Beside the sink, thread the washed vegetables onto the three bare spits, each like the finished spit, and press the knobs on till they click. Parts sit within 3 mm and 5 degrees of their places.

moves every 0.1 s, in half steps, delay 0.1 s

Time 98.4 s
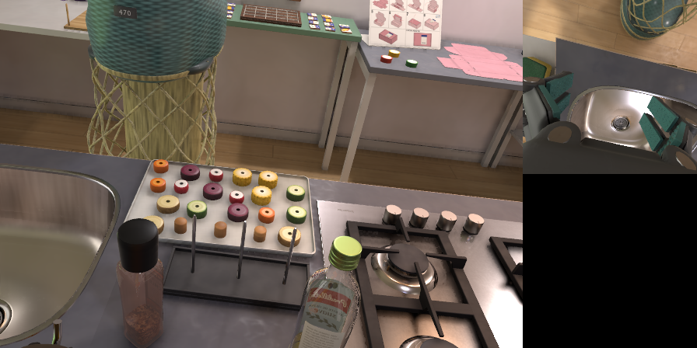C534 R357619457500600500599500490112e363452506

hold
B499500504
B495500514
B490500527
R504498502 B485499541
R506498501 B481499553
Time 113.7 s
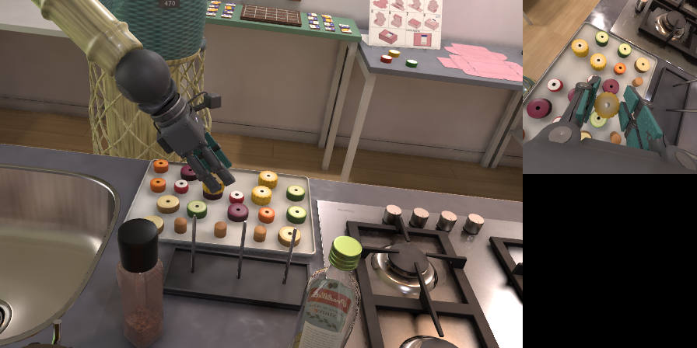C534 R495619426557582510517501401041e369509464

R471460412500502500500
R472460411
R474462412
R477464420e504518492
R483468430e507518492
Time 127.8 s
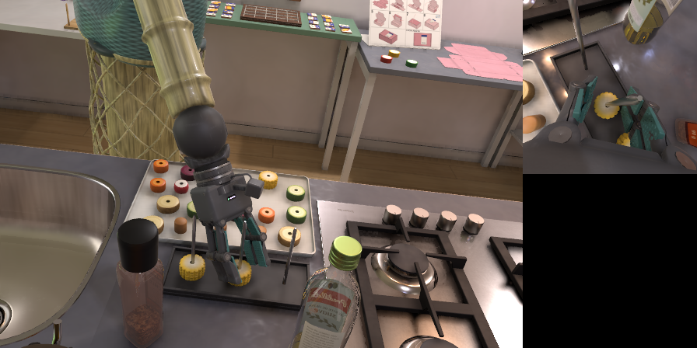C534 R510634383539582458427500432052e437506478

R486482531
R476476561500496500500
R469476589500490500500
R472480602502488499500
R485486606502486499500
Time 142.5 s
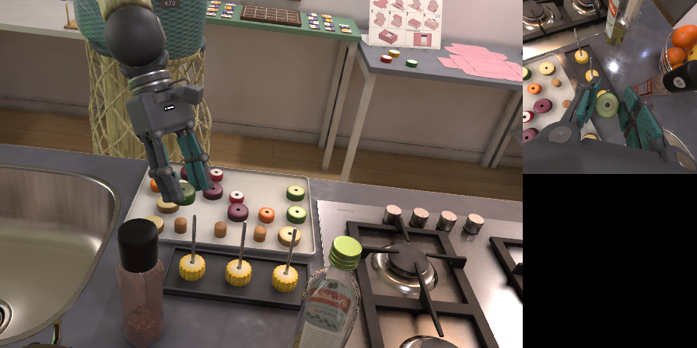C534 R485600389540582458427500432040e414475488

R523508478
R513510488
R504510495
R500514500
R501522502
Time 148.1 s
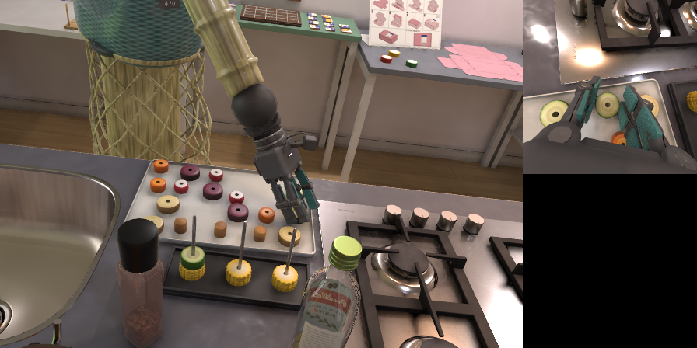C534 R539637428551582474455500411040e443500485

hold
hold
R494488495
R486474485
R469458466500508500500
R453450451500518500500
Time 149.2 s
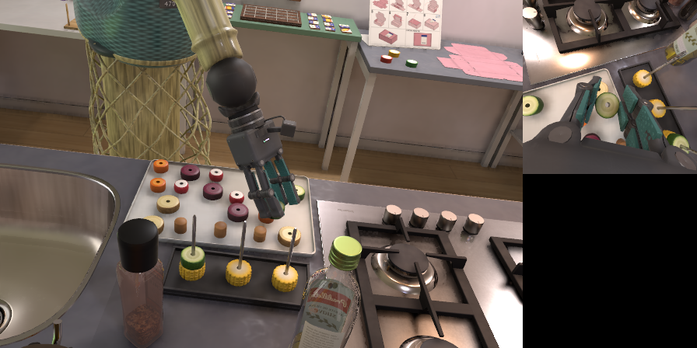C534 R523620410545582464437501423040e438488490

R447442440498516501500
R449446443500510500500
R455454451
R464464459
R474472469498500501500
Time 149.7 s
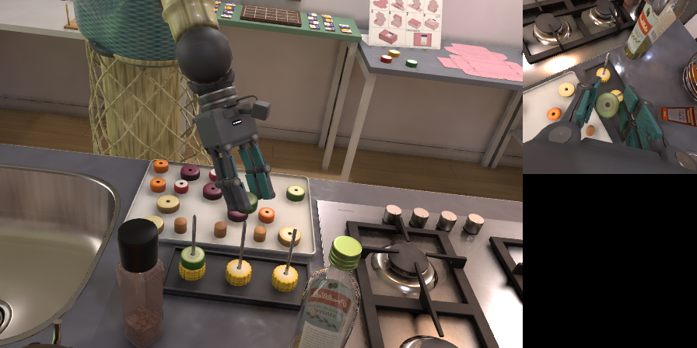C534 R509605394540582459427501431040e434481493

R483480480
R489488488
hold
hold
R501500502
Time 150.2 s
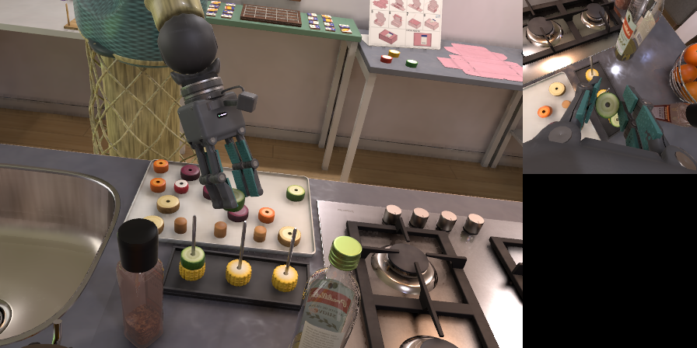C534 R504601389540582458427500431040e431480492

hold
R502498499
R513500488
R526502478e518522491
R529506475e520526490
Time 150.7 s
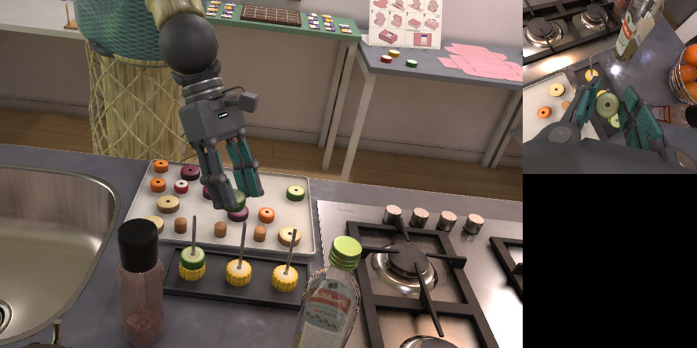C534 R505601388540582458427500431040e432481492

R522506479e518524491
R512508489e512518493
R506508495e505510494
R503514500e502510493
R501522502e501512492
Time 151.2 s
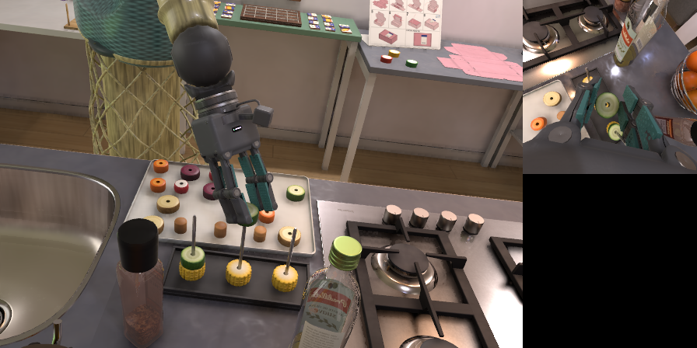C534 R510603383539582458427500431040e436486490

R500536500e500520487
R500550500e500530480
R501574502e501544472
R498590501e502554466
R498580501e503550470
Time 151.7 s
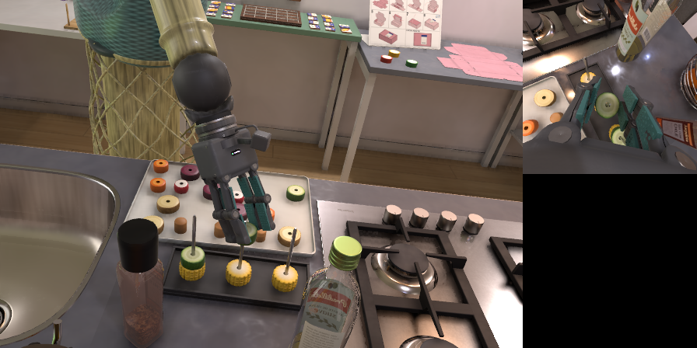C534 R510615383539582458427500432040e437493485

R498558501e499538478
R500532503e498524487
R500516503500500500511e500512493
Re500504497
hold
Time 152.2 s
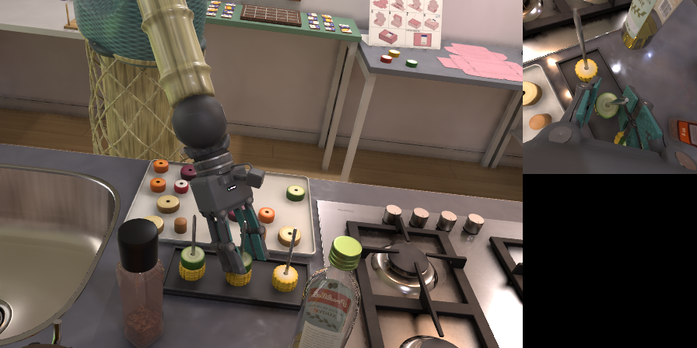C534 R510629383540582458427500432043e437502480

hold
hold
hold
R498486504
R493468510
R488440521
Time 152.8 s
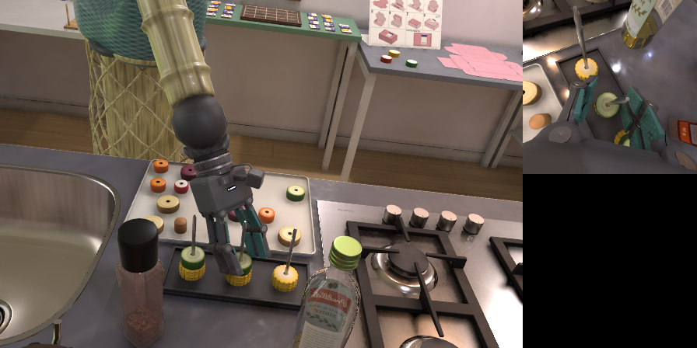C534 R510629383539582458427500432051e437501480

R486420531
R489414541
R499422551501496502500
R516448561501490502500
R532478566500484500500
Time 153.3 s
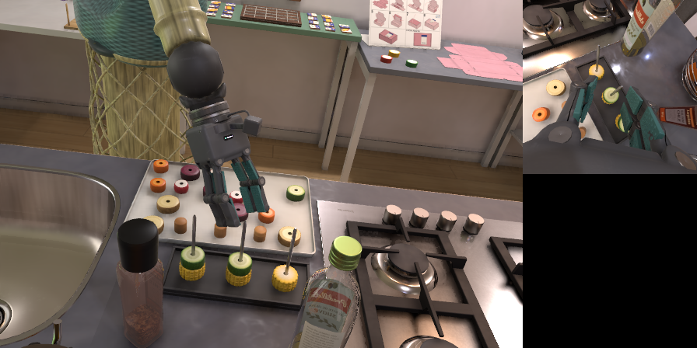C534 R507609392540582458428500431051e433483490

R546506573502476499500
R555522579503472500500e480504487
R559530581501472502500
R560534583500470500500
R557534582502472499500
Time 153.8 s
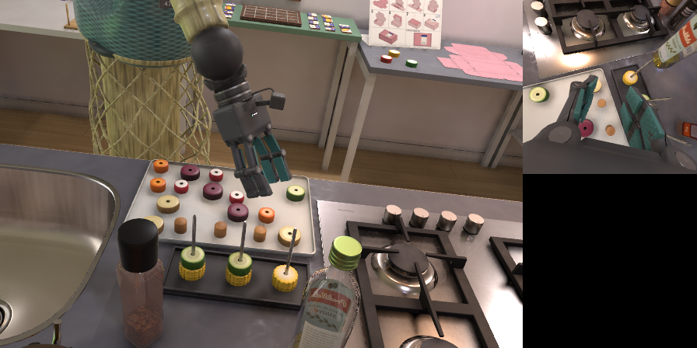C534 R519610413547582468444499417051e430480491

R553534583502474499500
R550530583502480499500
R548530587502488499500
R542528579
R532530566500498500500
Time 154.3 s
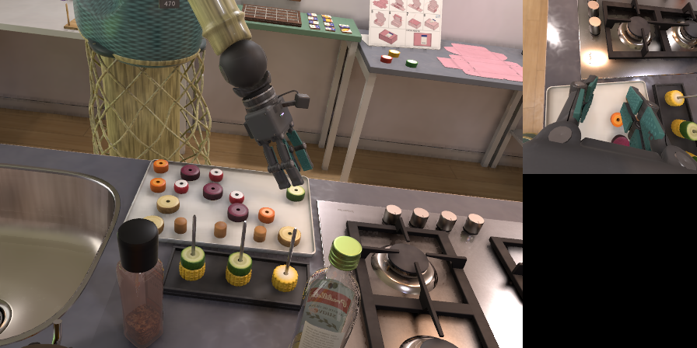C534 R532619433553582478462500408051e434484490

R521534544
R512538526
R507532512
R502520506
hold
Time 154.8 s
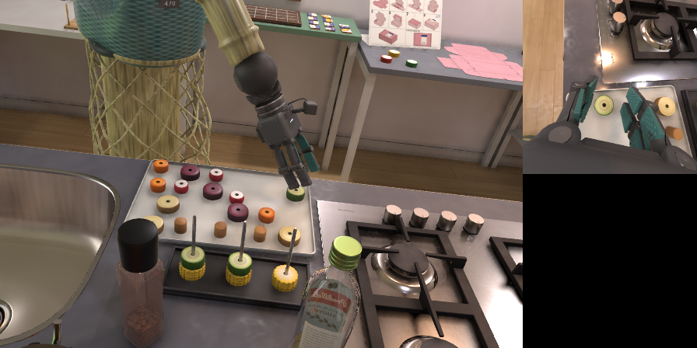C534 R539629446553582479463500407051e441488491

R498500501
R500500500
hold
hold
hold
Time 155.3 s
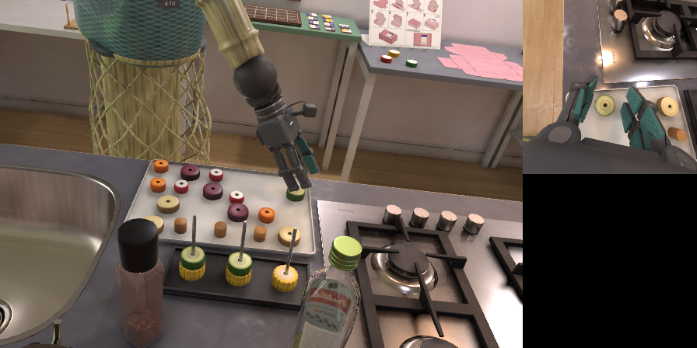C534 R539630447553582479463500407051e441489490

R500508500
R501518502
R501530502
R500532500
R500524500
